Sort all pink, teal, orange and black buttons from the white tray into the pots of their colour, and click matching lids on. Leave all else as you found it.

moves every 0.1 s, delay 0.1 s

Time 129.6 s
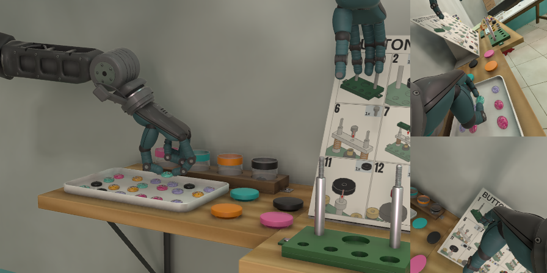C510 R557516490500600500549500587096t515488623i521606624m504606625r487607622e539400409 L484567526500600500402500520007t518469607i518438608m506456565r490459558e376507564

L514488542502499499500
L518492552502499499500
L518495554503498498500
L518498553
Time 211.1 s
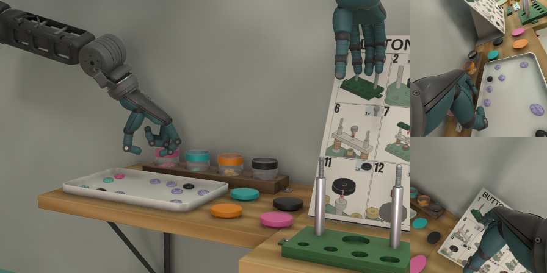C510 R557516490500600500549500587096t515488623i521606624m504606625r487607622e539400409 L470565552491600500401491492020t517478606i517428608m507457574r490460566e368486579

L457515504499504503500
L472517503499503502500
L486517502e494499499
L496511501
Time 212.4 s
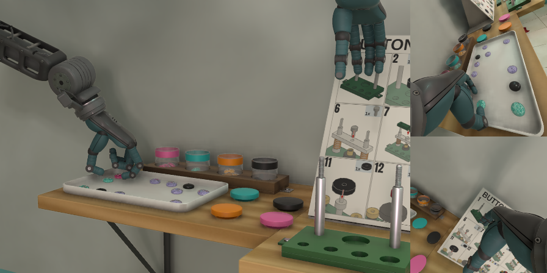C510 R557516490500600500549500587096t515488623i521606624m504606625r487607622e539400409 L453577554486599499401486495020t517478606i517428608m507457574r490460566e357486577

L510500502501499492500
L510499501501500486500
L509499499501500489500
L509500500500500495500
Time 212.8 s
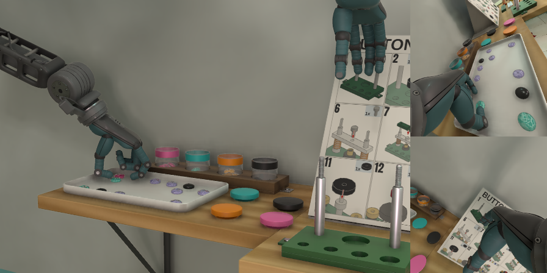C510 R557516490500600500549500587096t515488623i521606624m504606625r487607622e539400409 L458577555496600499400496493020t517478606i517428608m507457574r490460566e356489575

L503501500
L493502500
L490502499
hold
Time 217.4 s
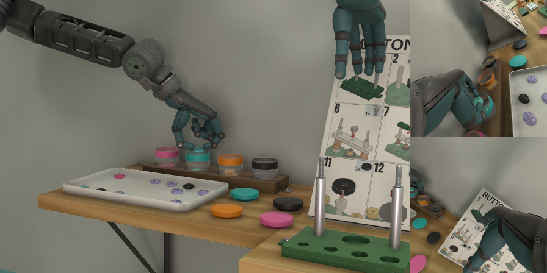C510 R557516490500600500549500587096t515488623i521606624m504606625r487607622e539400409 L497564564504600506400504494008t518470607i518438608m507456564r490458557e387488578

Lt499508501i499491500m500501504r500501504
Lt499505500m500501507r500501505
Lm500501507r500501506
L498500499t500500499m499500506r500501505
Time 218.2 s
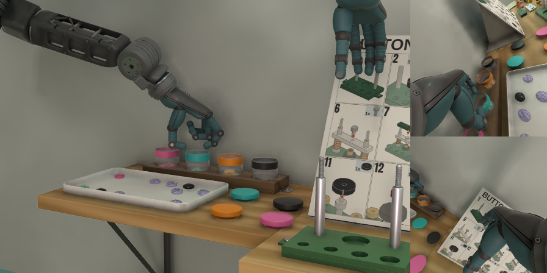C510 R557516490500600500549500587096t515488623i521606624m504606625r487607622e539400409 L494563562503600505400504493020t517478607i517428607m506457574r490460565e384488578

L453500478498496504500
L451501477498496505500e464499498
L450502477498496505500e464498497
L450503477497496505500e464498495
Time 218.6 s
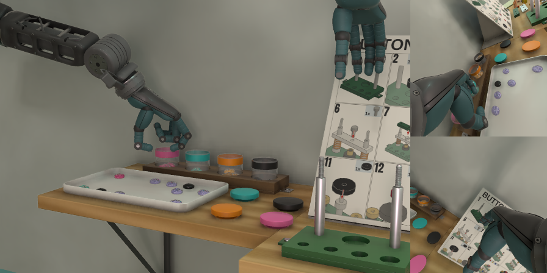C510 R557516490500600500549500587096t515488623i521606624m504606625r487607622e539400409 L475563554498600503401498488020t517478607i517428607m506457574r490460566e369489578

L450505477497495505500e464499492
L451507477498496505500
L453512479498496505500
L458515481498497504500
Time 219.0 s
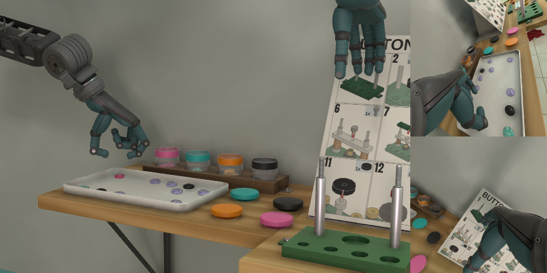C510 R557516490500600500549500587096t515488623i521606624m504606625r487607622e539400409 L455565544491600499402491482020t517478607i517428607m506457574r490460566e354488574

L471518487498498503500
L486519493499499502500
L496513498500499501500
hold
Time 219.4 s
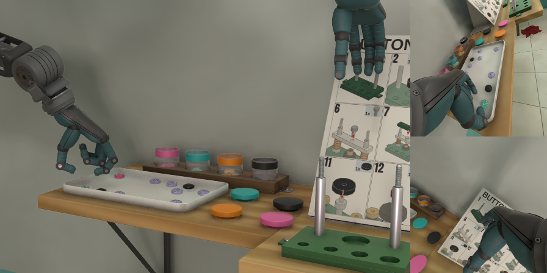C510 R557516490500600500549500587096t515488623i521606624m504606625r487607622e539400409 L442572538487599497403487479020t517478607i517428607m506457574r490460566e346490570

hold
L501500501
hold
hold
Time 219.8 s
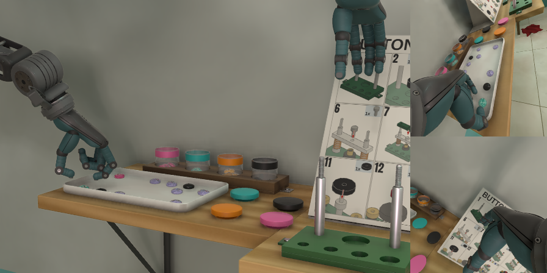C510 R557516490500600500549500587096t515488623i521606624m504606625r487607622e539400409 L442573538487599497403487478020t517478607i517428607m506457574r490460566e346490570

hold
L504508500500497500500
L509515501500495500500
L512514502500496500500
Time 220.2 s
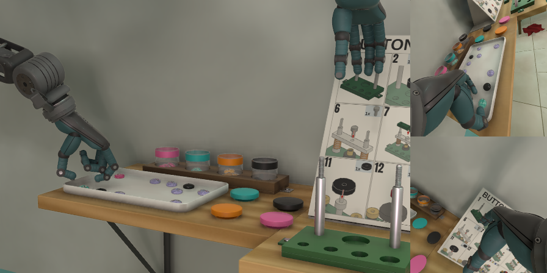C510 R557516490500600500549500587096t515488623i521606624m504606625r487607622e539400409 L443575538487599496404486476020t517478607i517428607m506457574r490460566e346491569

L512506503500498499500
L510501504502499493500e500502498
L510499503504500487500
L509499502503500489500
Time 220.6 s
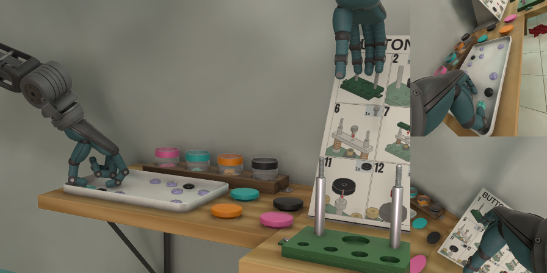C510 R557516490500600500549500587096t515488623i521606624m504606625r487607622e539400409 L448577540493600498404493473020t517478606i517428607m506457574r490460566e350495568

L509500502
L503501501
L494502499
L491502497
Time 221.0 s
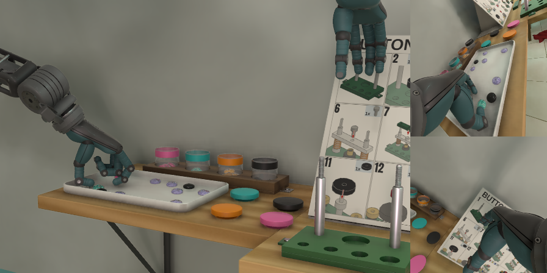C510 R557516490500600500549500587096t515488623i521606624m504606625r487607622e539400409 L450577540500600499404500473020t517478606i517428607m506457574r490460566e348496567

hold
hold
hold
hold
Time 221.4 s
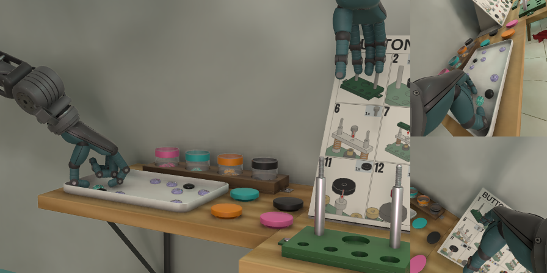C510 R557516490500600500549500587096t515488623i521606624m504606625r487607622e539400409 L449578539500600499404500473020t517478606i517428607m506457574r490460566e346495566

L501500499
L502501498
L502502498
L501502499t500495500i500505500
L500502500
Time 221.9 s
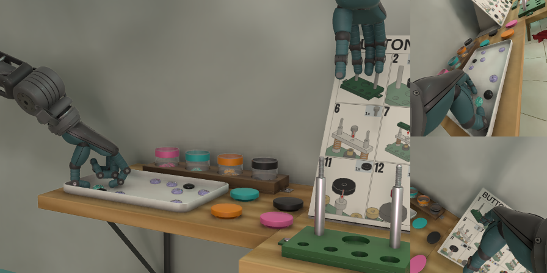C510 R557516490500600500549500587096t515488623i521606624m504606625r487607622e539400409 L449578539500600499404500473020t517478606i517428607m506457574r490460566e347496566

L500502500i500505500
Li500505500
Lt500499500
Lt501498500i501505500
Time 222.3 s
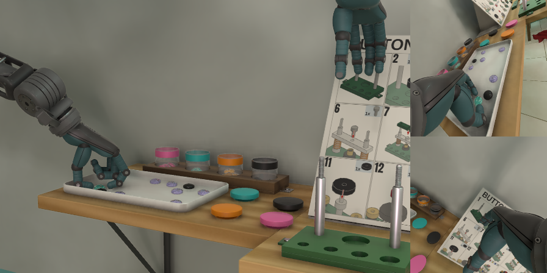C510 R557516490500600500549500587096t515488623i521606624m504606625r487607622e539400409 L450579539501600499404500473013t517473607i517433607m506457574r490460566e347496566

Lt501497500i501505500
Lt500496500
Lt500500499i500501499
L499498500t500498498i500503498m500500498r500500497
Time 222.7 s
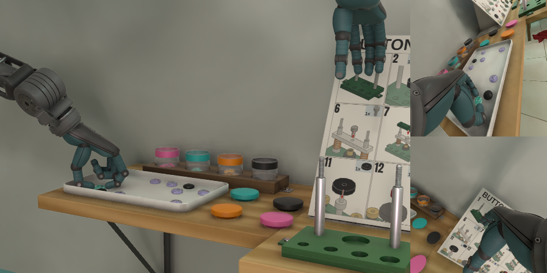C510 R557516490500600500549500587096t515488623i521606624m504606625r487607622e539400409 L450578539501600499404500473009t518471607i518437608m506457574r490460566e347496566

L499493500m501500497
L500485500i500502500r500500497
L500479500t500499500m500500497r500500497
L500478500t500497501i500503501m500500503r500500503
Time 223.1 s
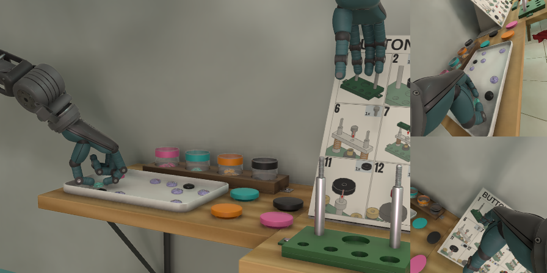C510 R557516490500600500549500587096t515488623i521606624m504606625r487607622e539400409 L449576539500600499404500473006t518469605i518439606m507457571r490460563e346495566

L500480500t500496501i500504501
L500488500t500496501i500504501
Lt500497500i501505500
Lt500497500i501505500
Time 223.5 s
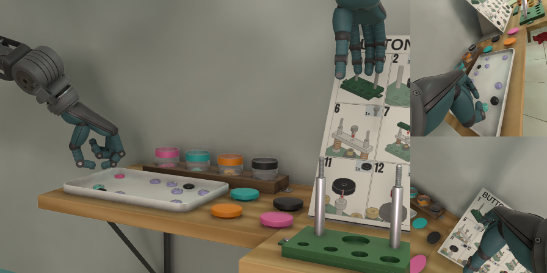C510 R557516490500600500549500587096t515488623i521606624m504606625r487607622e539400409 L449568539500600500404500473001t518466606i518442608m507457573r490460566e345493568

Li501505500
Lt500497500
Lt500501500i499497500
L499503501500501500500t499514500i497482499
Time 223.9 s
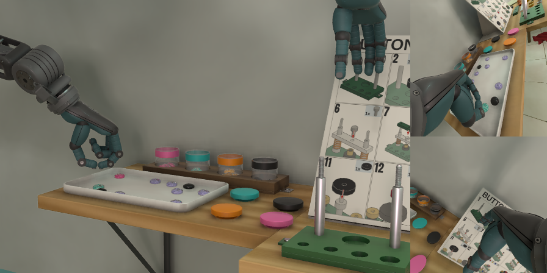C510 R557516490500600500549500587096t515488623i521606624m504606625r487607622e539400409 L449568539500600500404500473000t518463606i519448608m507457574r490460566e345493568

L497507502500503500500t499515501i497481500
L496511503500503500500t499512501i498486500
L497512503501503500500t500505500
L498509501
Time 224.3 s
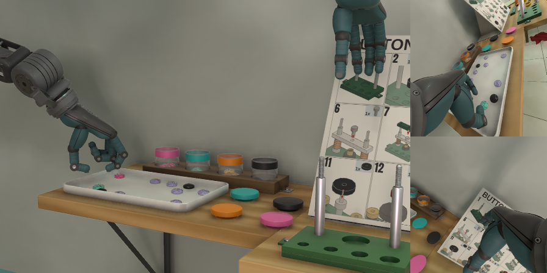C510 R557516490500600500549500587096t515488623i521606624m504606625r487607622e539400409 L448570540500600500403500476018t517476607i517430608m507457574r490460566e345492568

L499504500500501500500
hold
hold
hold
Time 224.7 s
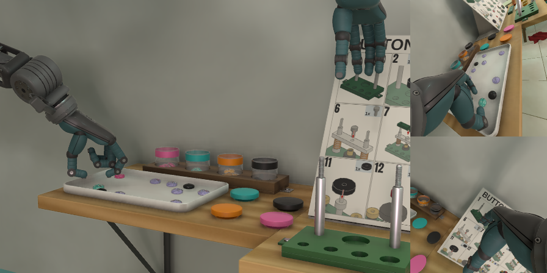C510 R557516490500600500549500587096t515488623i521606624m504606625r487607622e539400409 L448573540500600500403500478020t517478607i517429608m507457574r490460566e344493567

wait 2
L503507501
L505513501500501501500
L504515500
L501512500t501495500i501505500
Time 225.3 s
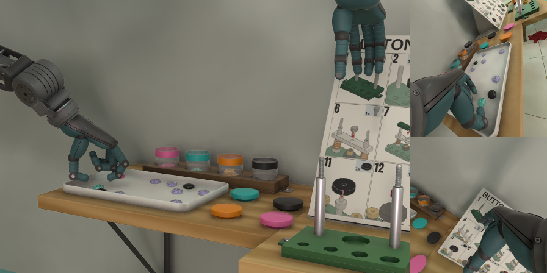C510 R557516490500600500549500587096t515488623i521606624m504606625r487607622e539400409 L449575540500600500402500478020t517478607i517429608m507457574r490460566e346494567

L499508500
Lt500496500i501505500
Lt500498500i501505500
L498502499i500505500
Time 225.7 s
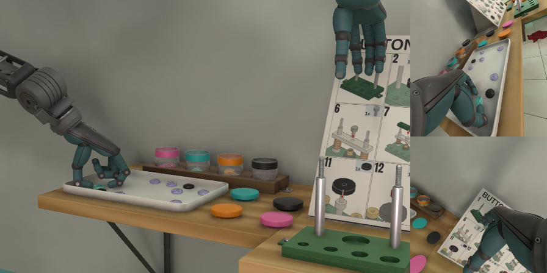C510 R557516490500600500549500587096t515488623i521606624m504606625r487607622e539400409 L449578540500600500402500478014t518473607i517433608m507457574r490460566e347495567

Lt500498500i500505500
Lt500497500i500505501
Lt500499500
Lt500499499i500501499
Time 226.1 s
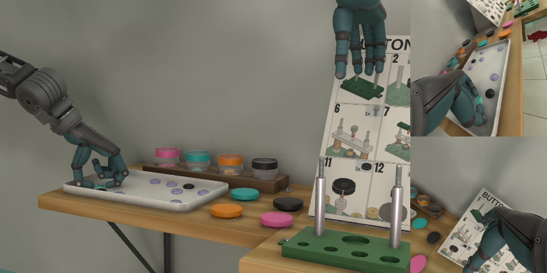C510 R557516490500600500549500587096t515488623i521606624m504606625r487607622e539400409 L449579540500600500402500478010t518472607i518437608m507457574r490460566e347495567

L498499499t500497498i501503498m500500497r500500497
L498494499
L499485500t500496499i501504499m500500497r500500497
L500479501i500504499m500500497r500500497
